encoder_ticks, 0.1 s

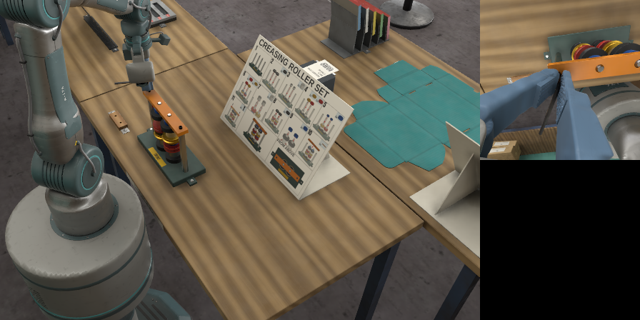R joints -26 2 125 -2 53 -117, 375 158 209, 2 -3 -100, -59 -81 1, 4. Torso joints 158. Base. Camera -264 -873 1111, 49 50 -71, 71 -70 0
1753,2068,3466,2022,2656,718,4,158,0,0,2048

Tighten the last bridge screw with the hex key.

1752,2077,3459,2024,2664,1035,0,157,0,0,2048
